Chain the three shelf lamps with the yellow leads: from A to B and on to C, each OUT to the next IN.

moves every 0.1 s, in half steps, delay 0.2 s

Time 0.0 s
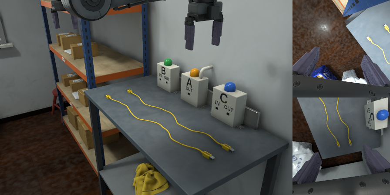C524 R540549450500600501588500547094e461507405 L398549566500600500595500468094e332445570

hold
B502504505
B505516518
B509530534
B513543547
B516551556
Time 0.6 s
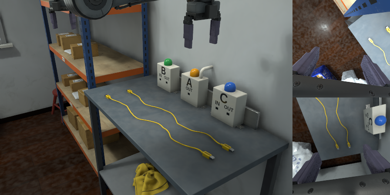C524 R538549459500600501587500550094e462507410 L392550570500600500596500472094e329446571

B516553559
B515550556
B513542547
B509531535
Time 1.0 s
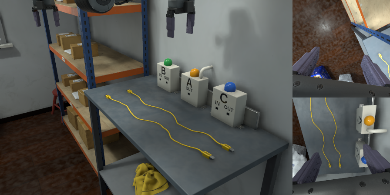C524 R526549506500600501577500564094e459507442 L364549590500600500599500488094e303445579

B505516518
hold
hold
hold
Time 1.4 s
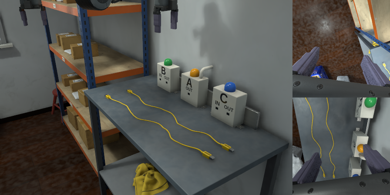C524 R516549529500600500571500570094e455507463 L347549598500600500600500497094e284445583

hold
hold
hold
hold
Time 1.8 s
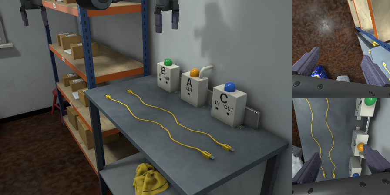C524 R517549527500600501571500570094e455507462 L348549598500600500600500497094e284445583

R500508500e500508500 L500508500e500508500
R500522500e500522500 L500522500e500520500
R500534500e500534500 L500534500e500534500
R500544500e500540500 L500542500e500544500
R500552500e499542499 L500552500e500552497
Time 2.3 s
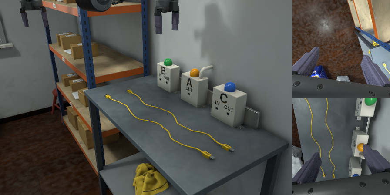C524 R517551527500600501571500570094e455509462 L348552598500600500600500497094e284448583

R500548500e499542499 L500550500e500548497
R500540500e500540500 L500542500e500542500
R500538500e500540500 L500538500e500538500
R500540500e500540500 L500538500e500540500
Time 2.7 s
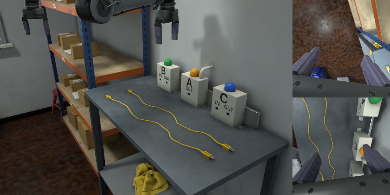C524 R517562527500600501571500570094e455518462 L348562598500600500600500497094e284458582

R500540500e500540500 L500540500e500540500
R500538500e500540500 L500538500e500538500
R500540500e500540500 L500540500e500538500
R500540500e500540500 L500540500e500540500
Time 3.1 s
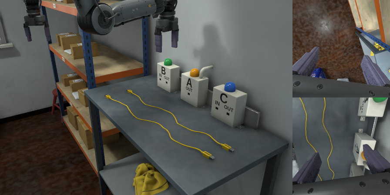C524 R517570527500600501571500570094e455527462 L348571598500600500600500497094e284467582

R500540500e500540500 L500540500e500540500
R500538500e500540500 L500538500e500538500
R500532500e500540500 L500530500e500532503
R500518500e501532501 L500518500e500520503
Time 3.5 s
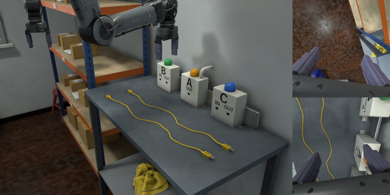C524 R517579527500600501571500570094e455536462 L348580598500600500600500497094e284476582

Le500506503
R500500500
hold
hold
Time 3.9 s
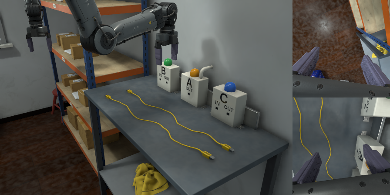C524 R517584527500600501571500570094e455543463 L348584598500600500600500497094e284480583

hold
R509502483500490494460
R519506467501478489460
R528510448500464482460
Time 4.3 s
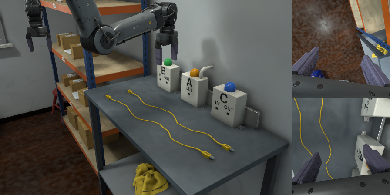C524 R517584527500600501571500570094e455542462 L348584598500600500600500497094e284480583

R534512437497452476500
R539516427493442471500
R541518423487434468460
R539518424482432468472
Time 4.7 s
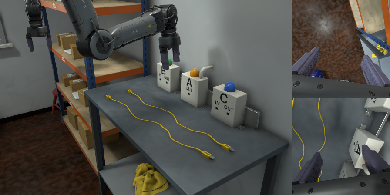C524 R523585517513599502550492586082e453545452 L348584598500600500600500497094e284480583

R539520427479432471500
R538520431473434473500
R535522431469436474500
R535522431464436481500
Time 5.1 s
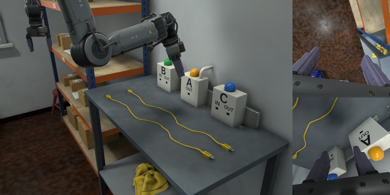C524 R532590500535594502500498600054e455544430 L348584598500600500600500497094e284480583

R533524432460438485500
R530524435455440489500e575432437
R529526434451442493500
R529526434448442499500
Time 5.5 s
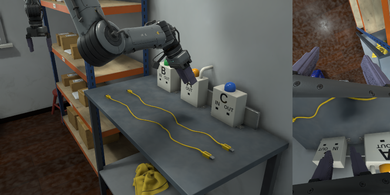C524 R539594485550587498455528585039e469533409 L348584598500600500600500497094e284480583

R527528435447444504500
R526528436446448509500
R526530436444450513500
R525532435444452518500
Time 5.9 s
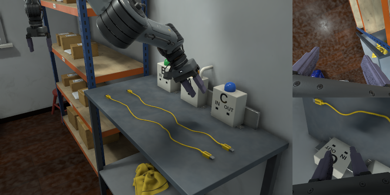C524 R545600471554583488426554541039e483520402 L348584598500600500600500497094e284480583

R525532432444454524500
R525534432443456527500
R526536433445458531500
R525536435450462534500
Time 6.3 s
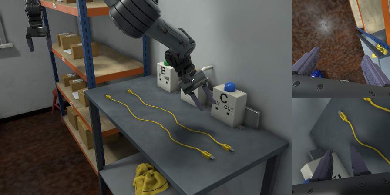C524 R551607456551582472414549487039e490516405 L348584598500600500600500497094e284480583

R521536440459466532500
R518534449466472528500
R518530457473480521500
R516524472487490512500
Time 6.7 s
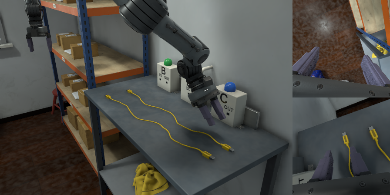C524 R557615442542579456416516448039e494516414 L348584598500600500600500497094e284480583

R511518482
R505510490
hold
hold
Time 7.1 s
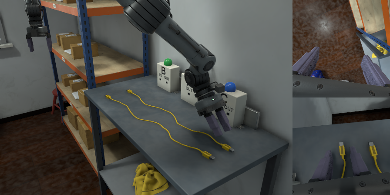C524 R560621434538577450420500439039e496517419 L348584598500600500600500497094e284480583

R506520497500502500500
R509538492500504500500
R507542493500504500500
R507538493500504500500
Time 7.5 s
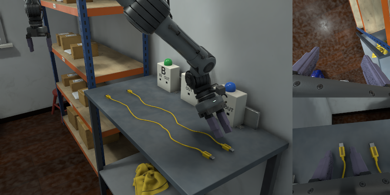C524 R561623434538577449420500440039e496518421 L348584598500600500600500497094e284480583

R506528495
R503516497
R503508497
R500502497
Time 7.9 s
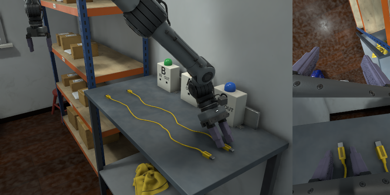C524 R562631432536577448418500442039e495521429 L348584598500600500600500497094e284480583

hold
R500500500499500499461
hold
hold
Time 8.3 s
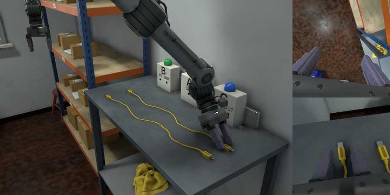C524 R562632432536577448418500442039e494522430 L348584598500600500600500497094e284480583

hold
hold
hold
hold
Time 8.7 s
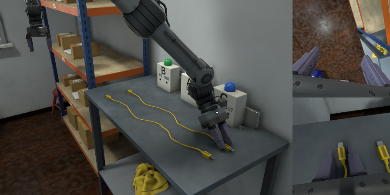C524 R562632432537577448418500442024e494522430 L348584598500600500600500497094e284480583

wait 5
R499500499
hold
hold
hold
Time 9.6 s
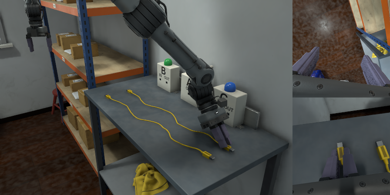C524 R562632432537577448418500442014e494522430 L348584598500600500600500497094e284480583

R497484506501498501500
R492464515501494501500
R484452536500480500500
R471450564500466500500
R456456591500452500500
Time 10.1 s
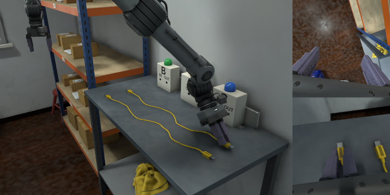C524 R561628433538577449420500440014e495520425 L348584598500600500600500497094e284480583

R449466605500442500500
R448476609500438500500
R449484608500438500500
R451490606500438500500
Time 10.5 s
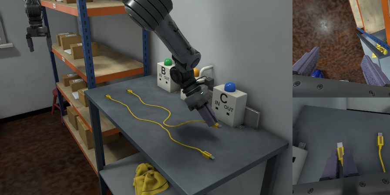C524 R553618452553577465445500417014e497513415 L348584598500600500600500497094e284480583

R452496605500438500500
R452500608500438500500
R453502612501438501500
R454506614503440500500
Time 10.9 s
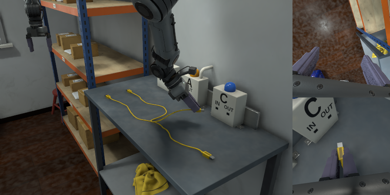C524 R542616475563577492488499401014e502508417 L348584598500600500600500497094e284480583

R459512613501444499500
R469516603500452500500
R486518588500462500500
R505516563501476501500
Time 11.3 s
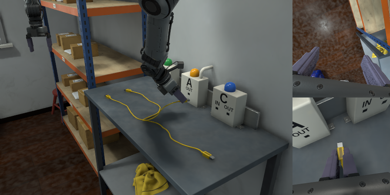C524 R532617499560577521533500406014e505508427 L348584598500600500600500497094e284480583

R515514538501488501500
R519506521
R516500512
R512500508
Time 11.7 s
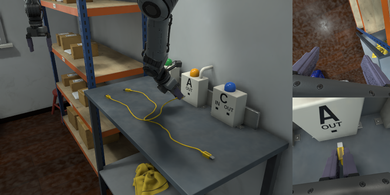C524 R532621514554577533551500414014e504511436 L348584598500600500600500497094e284480583

R507500505
hold
hold
hold
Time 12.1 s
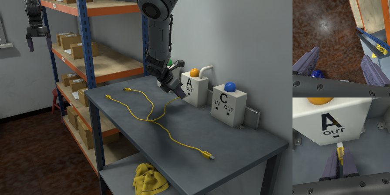C524 R535621516554577533551501414014e504511438 L348584598500600500600500497094e284480583

hold
hold
R503500503500498500500
R504500507
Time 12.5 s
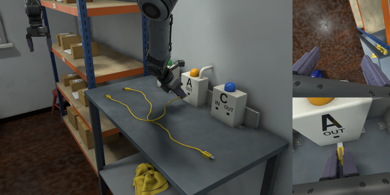C524 R535621516554577533551501414014e504511438 L348584598500600500600500497094e284480583

R505500512
R505500512
R507500507
R508500506
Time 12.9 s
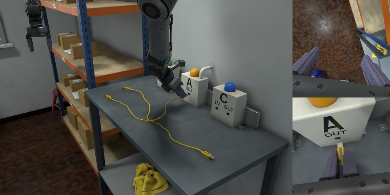C524 R535621518554577533552501415014e504511439 L348584598500600500600500497094e284480583

R510500508
R510498508
R512498508
R515498508
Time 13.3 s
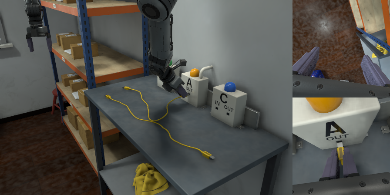C524 R537621519554577533552501415014e504512440 L348584598500600500600500497094e284480583

R521496511
R526494514
R528494516
R532492517
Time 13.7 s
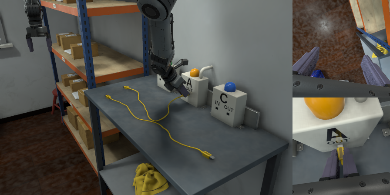C524 R539621521554578533552501415014e504511441 L348584598500600500600500497094e284480583

hold
hold
R525492513
hold
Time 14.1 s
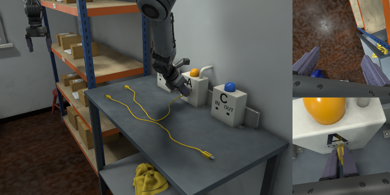C524 R540621521553579533552500415014e504511442 L347584597500600500600500497094e284480583

hold
R514496506
R504500502
R499500499
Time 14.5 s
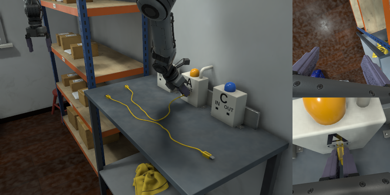C524 R540621521553579533552500415014e504511442 L347584597500600500600500497094e284480583

R496500496
hold
hold
R497500497499500499526
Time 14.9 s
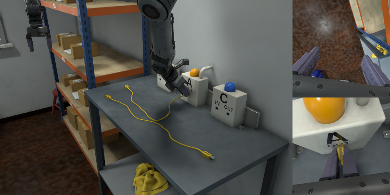C524 R540621521554577533552501415014e504512442 L348584598500600500600500497094e284480583

R499500499
hold
hold
R501500499
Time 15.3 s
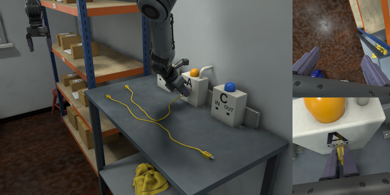C524 R540621521554577533552500415022e504512442 L348584598500600500600500497094e284480583

hold
hold
hold
R488488495e509488492
R471478491
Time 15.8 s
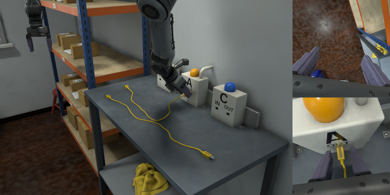C524 R540621521554577533552500415040e504512442 L348584598500600500600500497094e284480583

R449472500500494500500
R426474516500484500500
R407478541500468500500
R401486560500452500500
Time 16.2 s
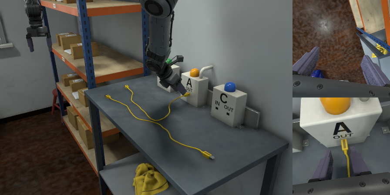C524 R532616521553577535555500416040e506509439 L348584598500600500600500497094e284480583

R404492570501444501500
R411498569501442501500
R417500567500442500500
R419502565501442499500
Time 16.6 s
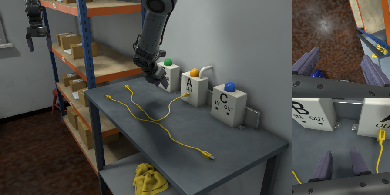C524 R511613534537577552581500441040e507508442 L348584598500600500600500497094e284480583

R422504565501442501500e497494554
R423506564501442501500
R424508565500442500500
R422512565500444500500
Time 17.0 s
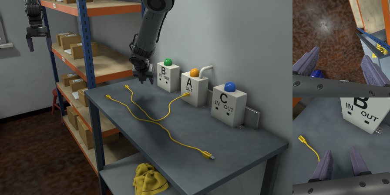C524 R493614548512577563598500482040e506507452 L348584598500600500600500497094e284480583

R426512567500448500500
R433516563500454500500
R445516555501464501500
R457518544500474500500
